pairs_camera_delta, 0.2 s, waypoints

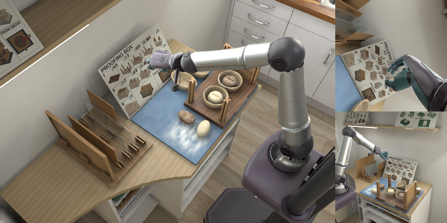R -43 -186 1307, -8 6 100, -95 -31 -5, 22, tips 15 28 125, 24 65 125, 6 65 125, -10 40 66, -22 39 59. Base. Camera 1283, -1 -57 -82

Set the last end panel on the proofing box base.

position x=-68 y=+25 z=-6 rotation rx=+4.3 ry=-7.0 rz=-13.8 grip=-1 thumb thumb_x=+0 thumb_y=+0 thumb_z=+0 index index_x=+0 index_y=-1 index_z=+0 ring ring_x=+0 ring_y=+0 ring_z=+0 little little_x=+0 little_y=+0 little_z=+0 | base forward=+0 left=+0 turn_left=+0.0
